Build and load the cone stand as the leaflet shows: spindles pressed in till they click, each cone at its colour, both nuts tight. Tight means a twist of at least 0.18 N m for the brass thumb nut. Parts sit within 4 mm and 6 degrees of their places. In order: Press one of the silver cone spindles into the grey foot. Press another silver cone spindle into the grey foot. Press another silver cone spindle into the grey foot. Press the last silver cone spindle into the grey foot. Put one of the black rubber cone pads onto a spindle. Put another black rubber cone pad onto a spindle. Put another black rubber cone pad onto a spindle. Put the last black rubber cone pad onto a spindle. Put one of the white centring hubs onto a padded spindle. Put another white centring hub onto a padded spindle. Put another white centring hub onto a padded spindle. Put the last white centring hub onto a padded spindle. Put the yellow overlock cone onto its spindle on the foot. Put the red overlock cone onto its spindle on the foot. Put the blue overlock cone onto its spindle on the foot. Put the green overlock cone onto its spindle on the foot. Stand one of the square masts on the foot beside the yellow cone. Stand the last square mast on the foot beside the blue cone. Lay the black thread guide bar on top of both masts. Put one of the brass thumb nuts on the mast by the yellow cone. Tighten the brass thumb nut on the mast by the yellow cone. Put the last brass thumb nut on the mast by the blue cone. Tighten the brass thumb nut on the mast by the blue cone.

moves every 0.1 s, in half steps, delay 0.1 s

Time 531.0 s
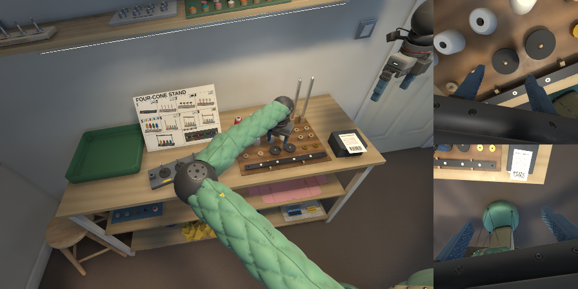C549 R624612383500600500592500540110e748561358 L551695411500600500584500446067e474618313

L498530499
L499548497e507530513
L499558497e507534513
L499548497e508530514
L499530497
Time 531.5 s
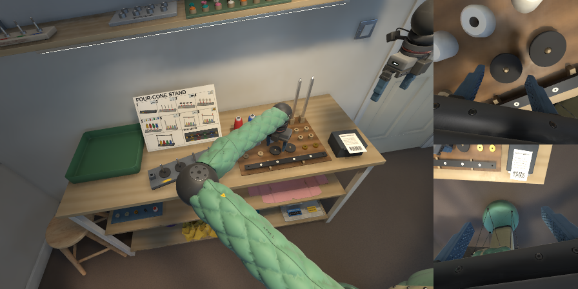C549 R624612383500600500592500540110e748561358 L551707411500600500584500446067e475624315

L499512497
hold
hold
L499498497500500500460
L499498497500500500460
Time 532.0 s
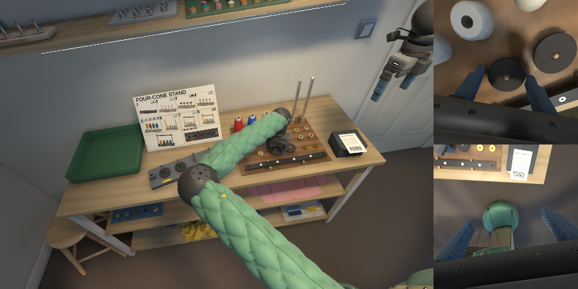C549 R624612383500600500592500540110e748561357 L551710412500600500584500446067e475625315

L501498498500500500460
L501496498500500500460
L499496497501500498490
L499496497501500498490
L499498497500500500490
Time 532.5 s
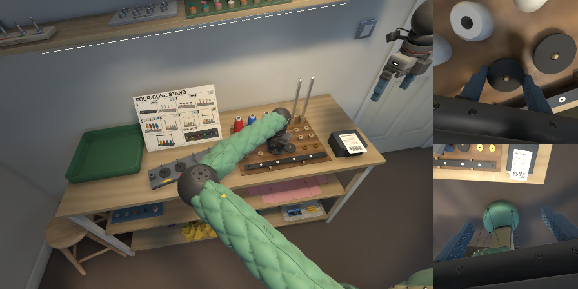C549 R624612383500600500592500540110e748561357 L551710412501600500584500446057e474625315

hold
hold
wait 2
L500482496
L497466496
L487460495
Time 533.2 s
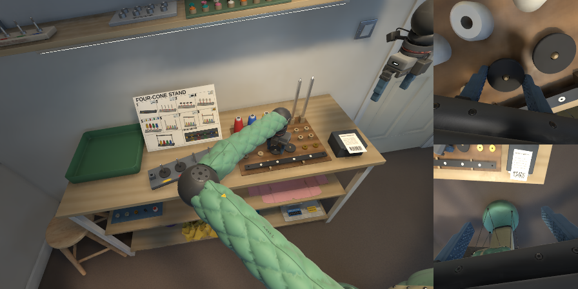C549 R624612383500600500592500540110e748561358 L551709412500600500584500446057e474625315

L473460494
L448452494502498501500e481484476
L422448491500496500500e474482468
L411448487500494500500e469486460
L404450488500492500500e469490458
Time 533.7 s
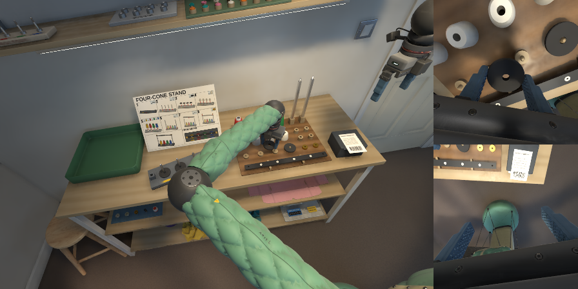C549 R624612383500600500592500540110e748561358 L538696410500600500585500448057e467618304

L403458485500492500500e471496461
L401462484500492500500e473498462
L400468486500492500500e475500463
L399474485499492502500e476504464
L395476483499490502500e478504465
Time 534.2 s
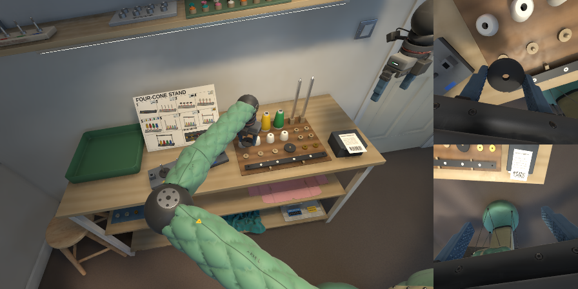C549 R624612383500600500592500540110e748561357 L513687408501600500589500454057e459616293

L394480485500492500500e481506469
L394482485500492500500e482506470
L396486486502492501500e486508476
L398492487502492501500
L397498489499492502500
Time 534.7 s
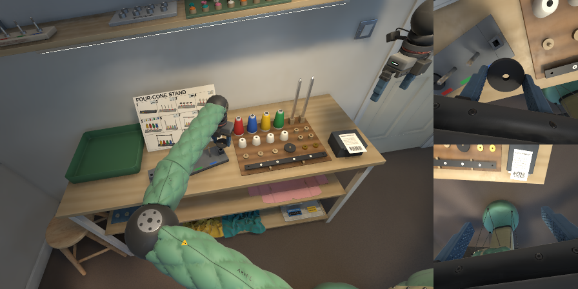C549 R624612382500600500592500540110e748561357 L481682404500600500592500462057e451616279

L395508488499492502500e492516489
L402516487500492500500e494518494
L415518488502494501500e495522497
L435520489e498522504
L461512492
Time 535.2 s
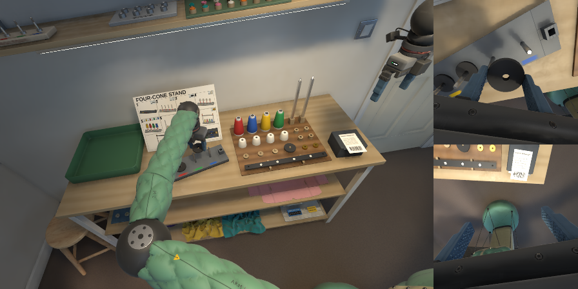C549 R623612382500600500592500540110e748561358 L454686401500600500595500468057e448620274

L481504494
L495498497
hold
hold
hold
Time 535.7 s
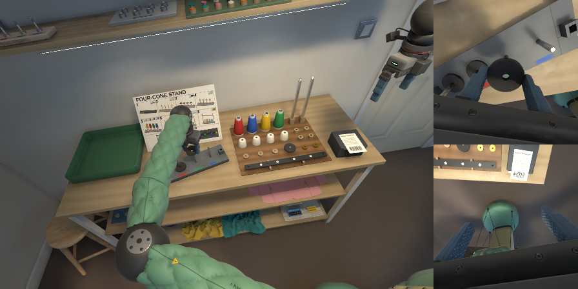C549 R623612382500600500592500540110e748561358 L450688401500600500595500468057e447621273

hold
L503496499
L504496500
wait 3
L502506496
L502518496
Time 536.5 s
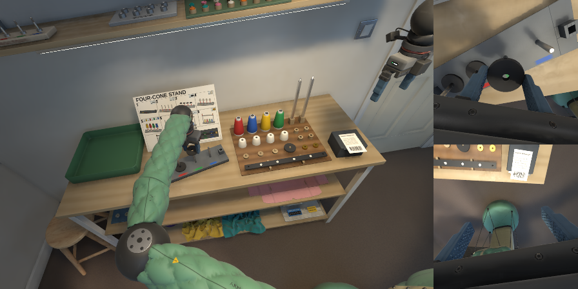C549 R624612382500600500592500540110e748561358 L450689401500600500595500468057e447621274

L501524498
L501530498
L503544499e506522522
L503556499e507526524
L501556498e506530522
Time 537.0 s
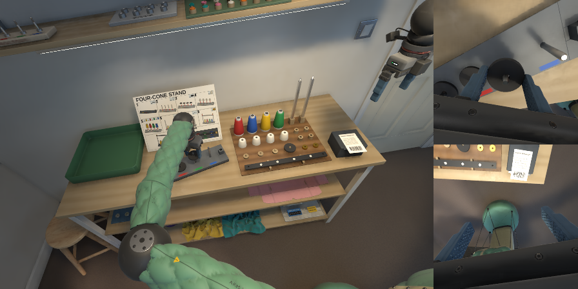C549 R623612382500600500592500540110e748561358 L450700401500600500595500468057e447625275

L501550498
L501534498
L503518499
L504504497
L502498496
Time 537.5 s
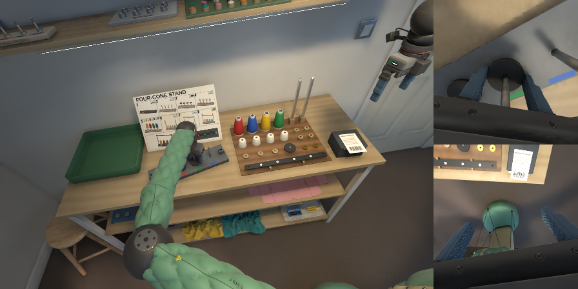C549 R623612382500600500592500540110e748561358 L450709401500600501595500468057e447630275

hold
hold
L503496499500500500510
hold
hold
L501496498
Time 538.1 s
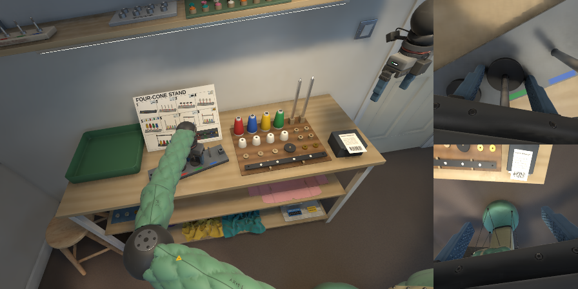C549 R624612382500600500592500540110e748561358 L450709401500600501595500468067e447630275

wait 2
L501480498
L501460498
L503440499e507482516
L506426501e510472519
L518420508
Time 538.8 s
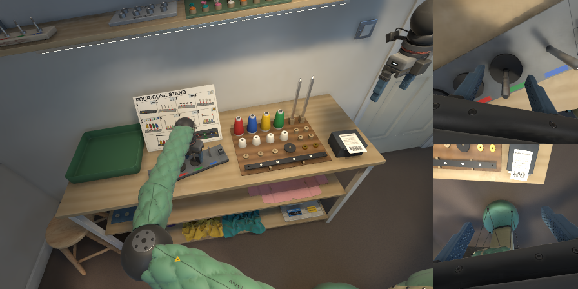C549 R623612382500600500592500540110e748561358 L450700401500600501595500468067e447624275

L535426515
L560444519
L584464521e523484545
L600480521498498499500e526488549
L608490519500496500500e526494549
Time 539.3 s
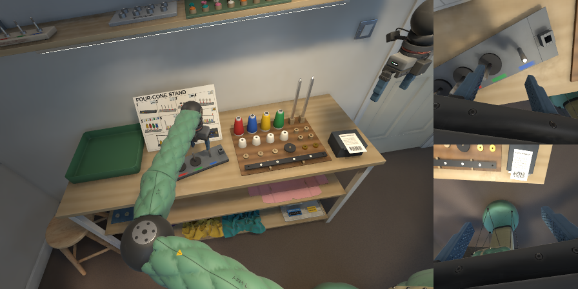C549 R624612382500600500592500540110e748561358 L463686405500600501595500468067e450619279

L609500514500496500500e526498549
L607502513500496500500e527504551
L610504513e528506552
L606508511500496500500e532502554
L606508511e534504555
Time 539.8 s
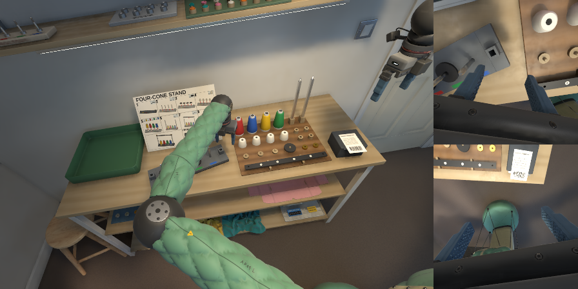C549 R624612383500600500592500540110e748561358 L496686410499600500596501472067e457616291

L611508511501496498500e535506556
L606510506e534508553
L609510505498496499500e541508559
L605508503e541508557
L608510503501496498500e542508555
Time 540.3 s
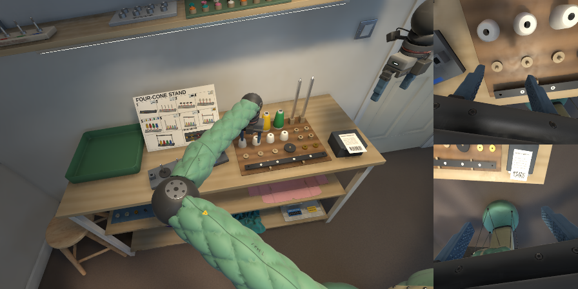C549 R624612383500600500592500540110e748561358 L526690413500600499597500475067e467615304

L606510502e543508554
L605510501500498500500e549508557
L604510502500498500500e552512559
L605510503500498500500e555512558
L589508504e552510551
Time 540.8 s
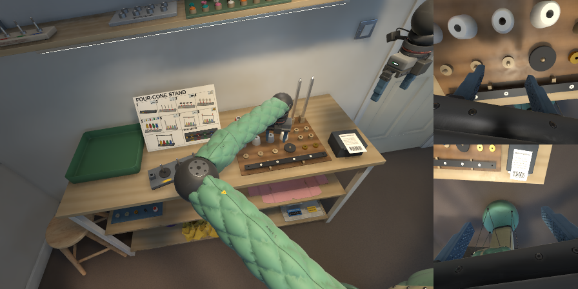C549 R624612383500600500592500540110e748561357 L556694413500600500598500478067e479615318

L572506501e543512542
L544502499e528510527
L522500498501500498500
hold
hold
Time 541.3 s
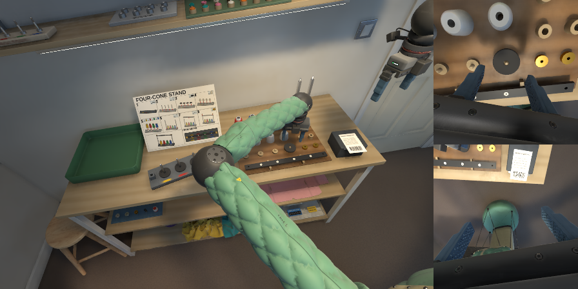C549 R624612383500600500592500540110e748561358 L570695414500600500598500478067e485615323

hold
hold
hold
hold
L497498496
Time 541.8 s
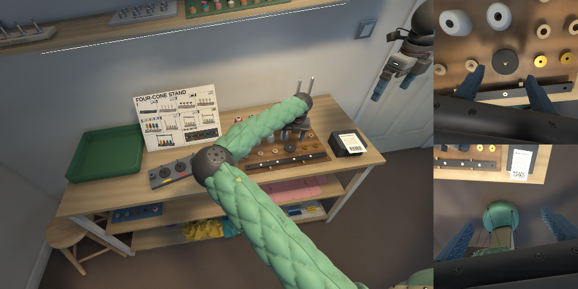C549 R624612383500600500592500540110e748561357 L570695414500600500598500478067e485615323

L496498495
hold
hold
hold
L502512496
L502530496
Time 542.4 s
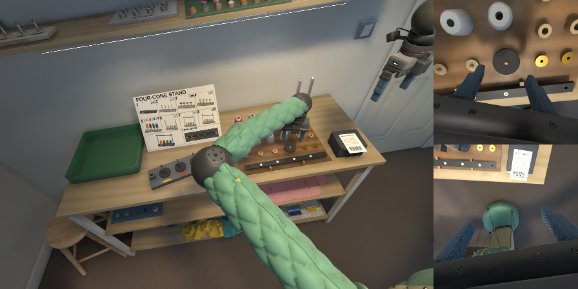C549 R624612383500600500592500540110e748561358 L570696414500600500598500478067e485616323

L499548497
L499556497
L499550497e512532516
L499532497
L499510497
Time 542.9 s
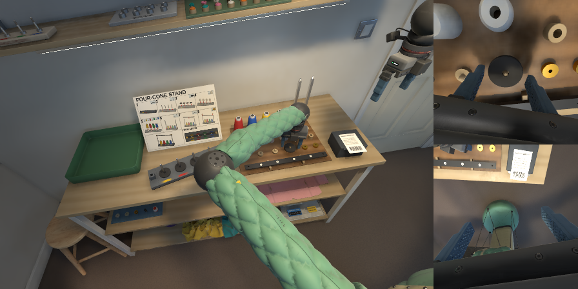C549 R624612383500600500592500540110e748561358 L570709414500600500598500478067e486623325

L499500497
hold
L499496497500500500460
L499498497500500500460
L498498499500500500460
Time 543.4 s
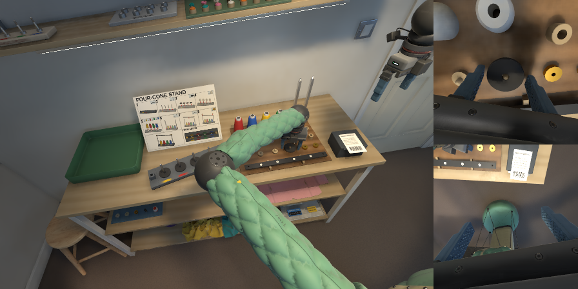C549 R624612383500600500592500540110e748561357 L570710414500600500598500478054e486623325

L499496497500500500490
L499496497500500500490
L499496497500500500490
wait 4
L499482497
L496468498
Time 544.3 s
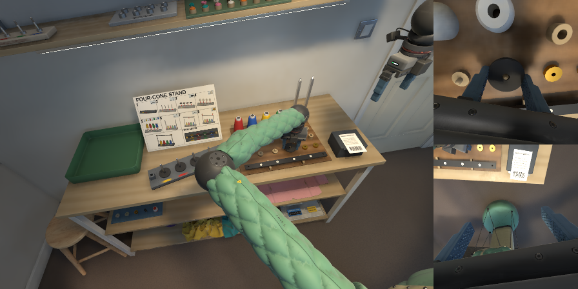C549 R624612383500600500592500540110e748561357 L570710414500600499598500478053e486623324

L488462498
L475462495
L450456495e479488479
L425452495e469486469
L407452494e460490460
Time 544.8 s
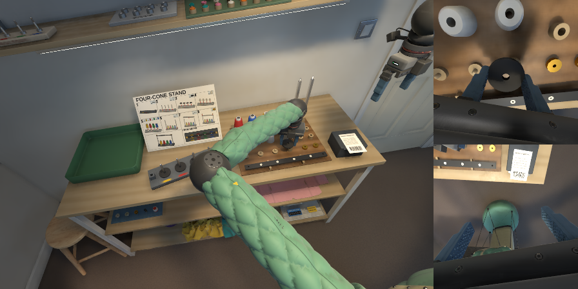C549 R624612383500600500592500540110e748561358 L561699414500600500598500478053e479617318

L404458492e462494461
L399462492500502500500e461498458
L399468492502504501500e465498460
L399474492500504500500e469504465
L396476493500504500500e471506466
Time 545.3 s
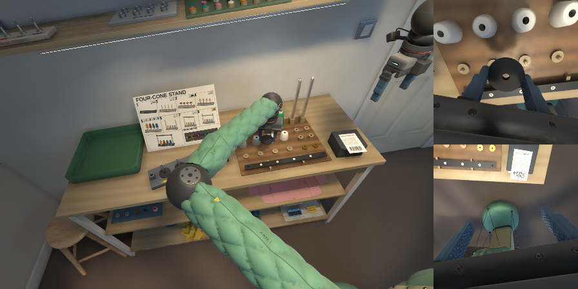C549 R624612383500600500592500540110e748561357 L534690413500600500597500476053e467614305

L393480491e471512466
L394482489500504500500e474508468
L397486489
L394486489501504503500
L396490490501504503500
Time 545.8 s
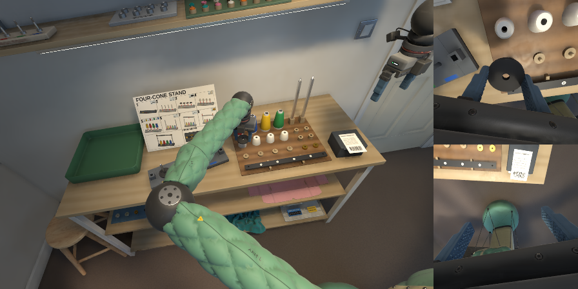C549 R624612383500600500592500540110e748561357 L505685411501600500596499473053e458616292

L395492492500504500500e485512478
L393498491500504500500e487512482
L397502489500504500500e488518484
L417510489e491522491
L433514488501502503500e495520497
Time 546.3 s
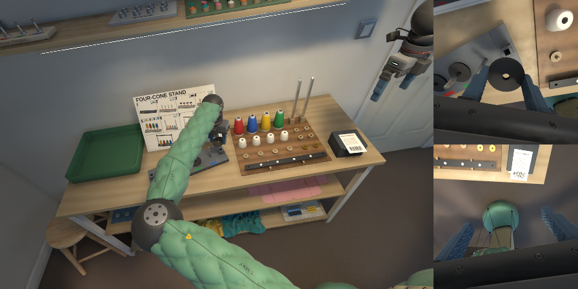C549 R624612383500600500592500540110e748561357 L477685409501600500595499469053e453618284

L459512491501502503500e499514502
L482504495
L495498497
hold
hold
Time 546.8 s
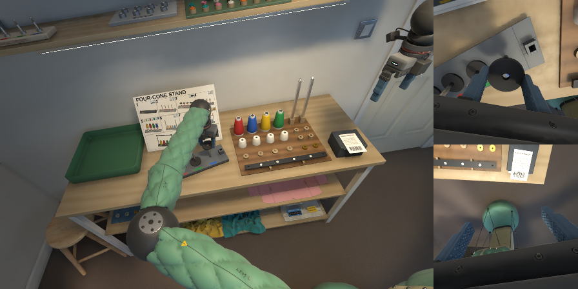C549 R624612383500600500592500540110e748561358 L469688408500600500595500468053e452619282

hold
hold
hold
L503496499
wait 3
L502508496
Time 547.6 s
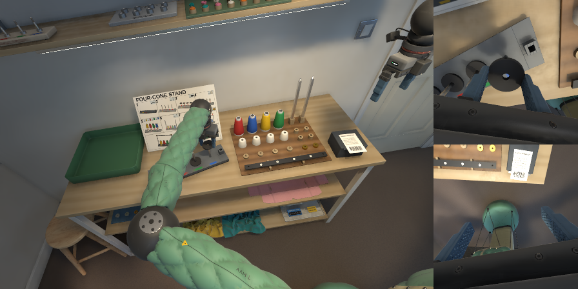C549 R624612383500600500592500540110e748561358 L469688408500600500595500468053e452619283

L502518496
L501524498
L501530498
L501544498
L501554498e507528520
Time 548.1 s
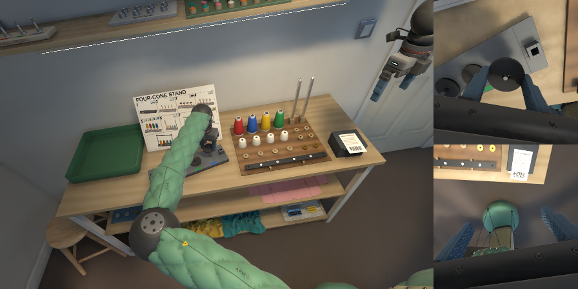C549 R624612382500600500592500540110e748561358 L469697408500600500595500468053e452624283

L502558496e507528520
L502550496e506530517
L501532498e507522516
L501518498
L501506498
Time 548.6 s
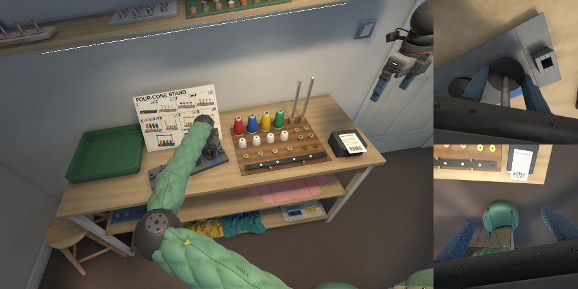C549 R624612383500600500592500540110e748561357 L469709408500600500595500468053e452628284

hold
hold
hold
L501496498500500500513
hold
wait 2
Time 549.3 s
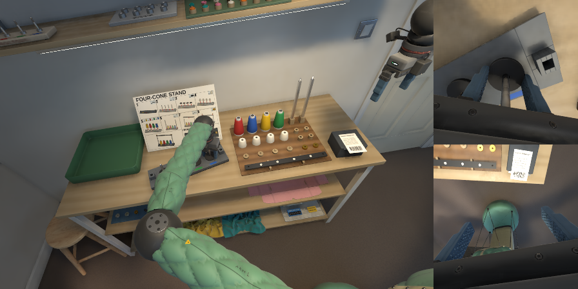C549 R624612383500600500592500540110e748561357 L469709408500600500595500468063e452628284

hold
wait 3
L501484498
L503468499500500500486
L504456500
L506454506
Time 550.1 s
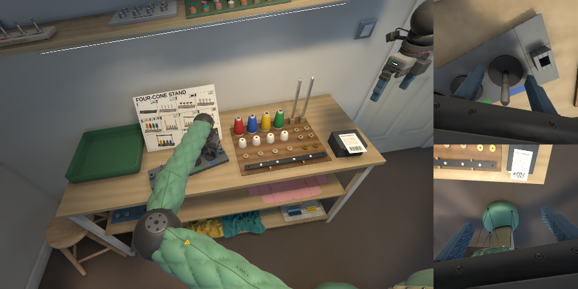C549 R624612383500600500592500540110e748561357 L469705408500600500595500468060e452627284

L519452524
L534454542e533490557
L557462550500498500500e541486566
L576472549500496500500e545490571
L588484539500494500500e542502564
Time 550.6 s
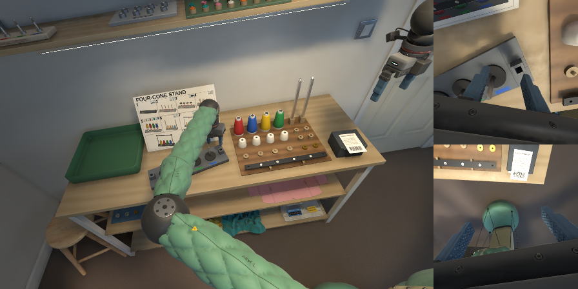C549 R624612383500600500592500540110e748561357 L481694419500600500595500470052e459622295

L594490532502492501500e541502559
L596498525502492501500e540506556
L593500522500492500500e541508554
L580500517501492498500e536508547
L558498511e528508536
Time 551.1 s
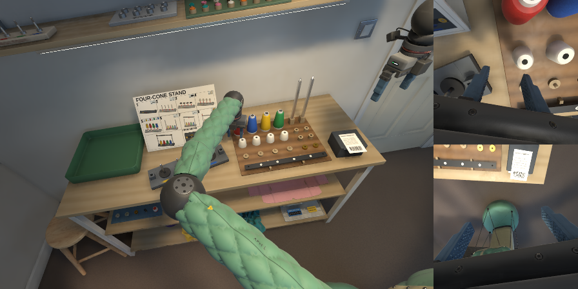C549 R624612383500600500592500540110e748561357 L504694426500600500597500476052e466620304

L536496506500498500500
L516496500
hold
hold
hold
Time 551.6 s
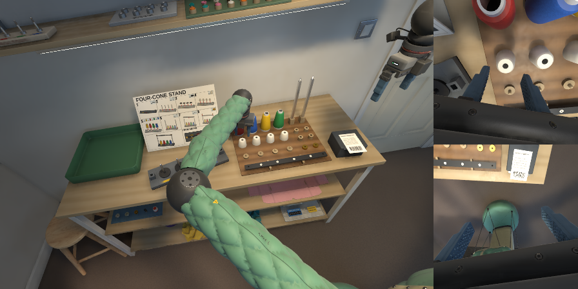C549 R624612383500600500592500540110e748561357 L511694427500600500598500478052e469620308

hold
hold
hold
L497498496
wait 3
L499512497
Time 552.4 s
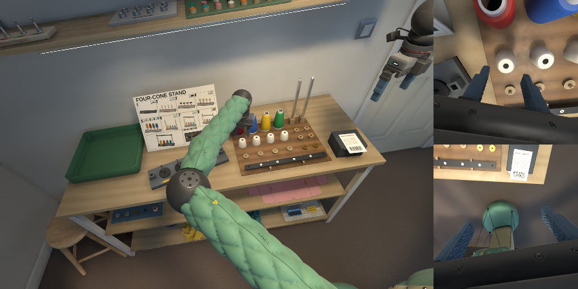C549 R624612383500600500592500540110e748561357 L511694427500600500598500478052e469620308

L499530497
L499552497
L499564497e509540516
L499552497e511532517
L499532497e510524515
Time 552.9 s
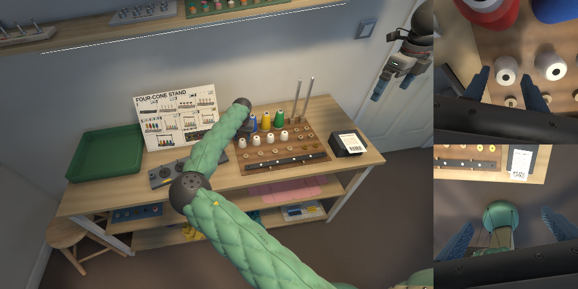C549 R624612383500600500592500540110e748561357 L511706427500600500598500478052e469625309

L500514496
hold
hold
L498496499501500498460
L498496499501500498460
